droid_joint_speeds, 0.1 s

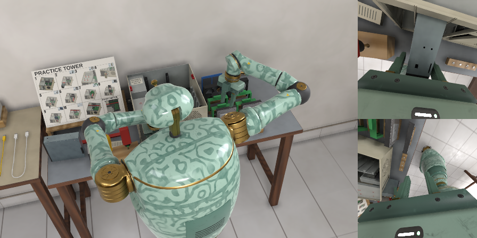R joints 71 92 -54 123 -111 118 64, 323 -388 1081, -6 20 -98, -94 -33 -1, 38. L joints 92 -1 -109 86 94 -79 101, 462 -74 893, 25 -6 -97, -26 -97 0, 58. Torso joints 345. Base. Camera -713 346 2238, 64 -30 -70, -47 -88 -6

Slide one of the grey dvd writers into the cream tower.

[0.00, 0.00, 0.00, 0.01, 0.00, 0.00, 0.01, 0.66, 0.05, 0.07, -0.20, 0.63, -0.56, -0.09, 0.80, 0.47, 0.000, 0.000, 0.000, 0.00]
